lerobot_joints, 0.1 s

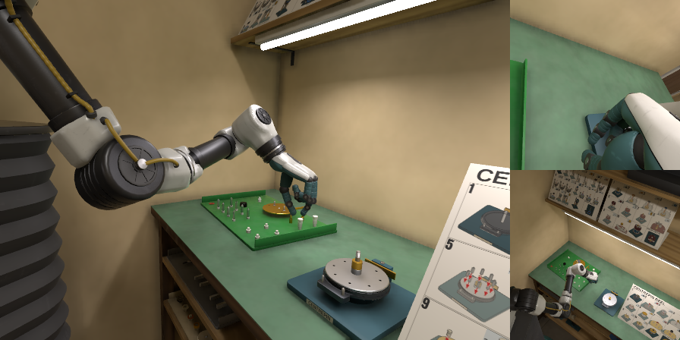R joints 16 23 86 -15 -89 64, 451 -491 112, -6 -6 -100, 33 -94 4, 1, tips 15 35 123, 16 58 124, 6 43 73, -10 40 65, -22 39 59. Torso joints 426. Base. Camera -162 -671 323, 88 43 -19, 44 -90 4
{"j1.pos": 15.7, "j2.pos": 23.3, "j3.pos": 85.8, "j4.pos": -15.2, "j5.pos": -89.4, "j6.pos": 64.1, "grip.pos": 1, "thumb_x.pos": 15.4, "thumb_y.pos": 35.0, "thumb_z.pos": 123.1, "index_x.pos": 16.0, "index_y.pos": 58.0, "index_z.pos": 124.1, "middle_x.pos": 6.0, "middle_y.pos": 43.4, "middle_z.pos": 73.0, "ring_x.pos": -9.9, "ring_y.pos": 39.6, "ring_z.pos": 64.8, "little_x.pos": -21.5, "little_y.pos": 38.6, "little_z.pos": 58.5, "t1.pos": 426.2, "forward.pos": 0.0, "left.pos": 0.0, "turn_left.pos": 0.0}

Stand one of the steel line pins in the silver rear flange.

{"j1.pos": 20.2, "j2.pos": 14.9, "j3.pos": 81.4, "j4.pos": -22.7, "j5.pos": -86.5, "j6.pos": 57.5, "grip.pos": 7, "thumb_x.pos": 14.5, "thumb_y.pos": 30.6, "thumb_z.pos": 124.8, "index_x.pos": 15.2, "index_y.pos": 63.0, "index_z.pos": 125.7, "middle_x.pos": 6.3, "middle_y.pos": 43.4, "middle_z.pos": 74.5, "ring_x.pos": -9.9, "ring_y.pos": 39.9, "ring_z.pos": 66.3, "little_x.pos": -21.5, "little_y.pos": 38.9, "little_z.pos": 59.2, "t1.pos": 426.3, "forward.pos": 0.0, "left.pos": 0.0, "turn_left.pos": 0.0}
